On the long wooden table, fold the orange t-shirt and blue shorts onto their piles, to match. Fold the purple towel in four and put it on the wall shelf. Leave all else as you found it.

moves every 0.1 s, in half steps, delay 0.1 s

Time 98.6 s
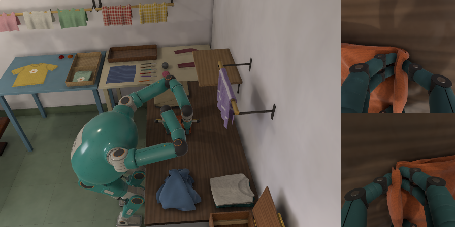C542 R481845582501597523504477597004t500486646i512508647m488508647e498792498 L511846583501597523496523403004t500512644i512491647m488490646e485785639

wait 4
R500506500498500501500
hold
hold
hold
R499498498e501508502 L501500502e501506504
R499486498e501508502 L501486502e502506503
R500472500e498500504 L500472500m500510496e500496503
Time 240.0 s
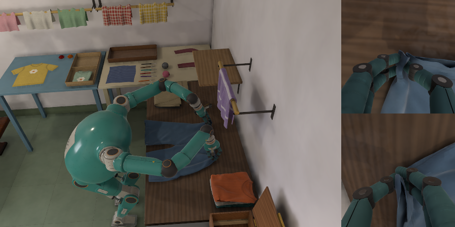C542 R551839518526596501404526495000t500495646i512504648m488507648e484795466 L547839597547588503505500400001t500514645i512496646m488496646e472799651

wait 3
B506500500
B519500500
B528500500
B526500500
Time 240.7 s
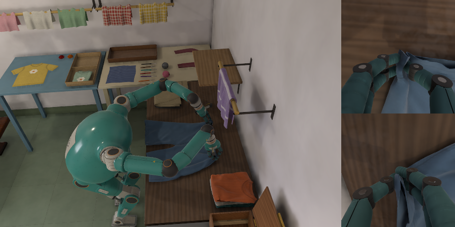C542 R556838518527596501404527495000t500495646i512504648m488507648e490795466 L552838597547588503505500400001t500514645i512496646m488496646e478799651

B514500499
hold
hold
hold
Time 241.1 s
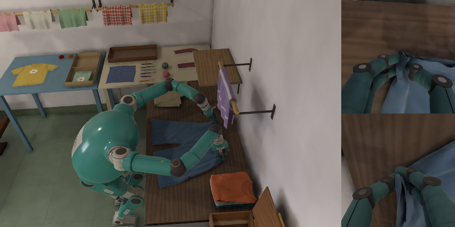C542 R561839518526596501404526496000t500495646i512504648m488507648e494795467 L557839597547588502504500400001t500514645i512496646m488496646e482799651

hold
hold
hold
hold
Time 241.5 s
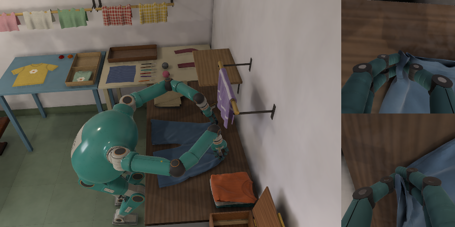C542 R561839518526596501404526496000t500495646i512504648m488507648e494795466 L557839597547588503504500400001t500514645i512496646m488496646e482799651

R503506500 L506504501500500503500
R506510501500500503500 L508508501499500506500
R507514499 L511514501501500507500
R507518499501500504500 L514518502501500507500
